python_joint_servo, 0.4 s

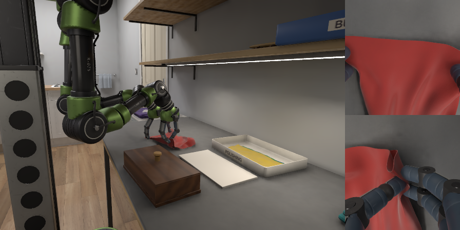R joints -27 -10 120 -18 -76 -152, 420 -81 844, -2 0 -100, -100 3 2, 0, tips 0 -4 144, 12 7 145, -12 6 147. L joints -25 -14 118 -20 -61 -154, 444 95 825, 14 -1 -99, 99 -3 14, 112, tips 0 65 146, 12 -65 147, -12 -64 146. Torso joints 617. Base. Camera 7 -920 1147, 45 87 -20, 89 -45 1
right.servo_j([-0.479, -0.169, 2.102, -0.319, -1.334, -2.656])
right.gripper.move(0.000)
right.move_thumb(0.000, -0.004, 0.144)
right.move_index(0.012, 0.007, 0.145)
right.move_middle(-0.012, 0.006, 0.147)
left.servo_j([-0.439, -0.237, 2.067, -0.346, -1.062, -2.680])
left.gripper.move(0.112)
left.move_thumb(0.000, 0.065, 0.146)
left.move_index(0.012, -0.065, 0.147)
left.move_middle(-0.012, -0.064, 0.146)
torso.move(0.617)
base.move(0.000, 0.000, 0.000)

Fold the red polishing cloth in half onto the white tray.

right.servo_j([-0.497, -0.176, 2.152, -0.312, -1.404, -2.656])
right.move_thumb(0.000, 0.018, 0.131)
right.move_index(0.012, -0.009, 0.138)
right.move_middle(-0.012, -0.014, 0.136)
left.servo_j([-0.440, -0.242, 2.065, -0.351, -1.050, -2.673])
left.gripper.move(0.113)
left.move_thumb(0.000, 0.064, 0.146)
left.move_index(0.012, -0.066, 0.147)
left.move_middle(-0.012, -0.064, 0.147)
